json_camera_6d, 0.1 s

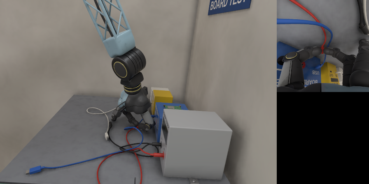R 2 134 825, 11 80 58, -73 -33 59, 3, tips 0 -15 158, 30 113 167, 0 11 160, -30 105 171. Camera 378, 7 -95 -29
{"arm": {"position": [0.002, 0.134, 0.825], "rotation": [-0.669, 0.495, -0.554, -0.734, -0.329, 0.594], "gripper": 0.003, "thumb": [0.000, -0.015, 0.158], "index": [0.030, 0.113, 0.167], "middle": [0.000, 0.011, 0.160], "ring": [-0.030, 0.105, 0.171]}}

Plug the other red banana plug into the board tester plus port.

{"arm": {"position": [-0.001, 0.129, 0.814], "rotation": [-0.710, 0.483, -0.513, -0.695, -0.362, 0.621], "gripper": 0.000, "thumb": [0.000, -0.006, 0.153], "index": [0.030, 0.107, 0.171], "middle": [0.000, -0.004, 0.152], "ring": [-0.030, 0.103, 0.172]}}
